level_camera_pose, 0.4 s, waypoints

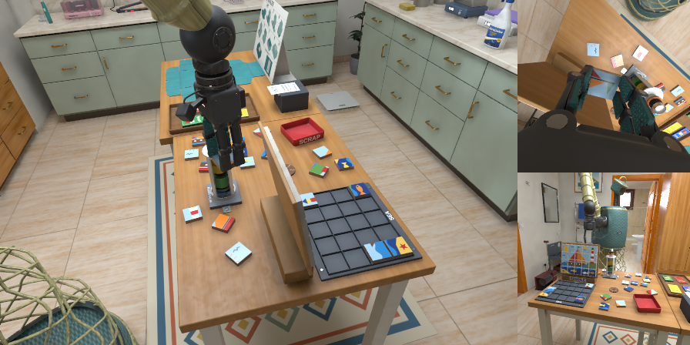R -89 391 544, 0 100 1, -52 -1 85, 45. Base. Camera 653, -4 63 77, 100 6 0
R478598386500600501448499585045 B500500500

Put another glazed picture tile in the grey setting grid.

R495584387499600500415499552030
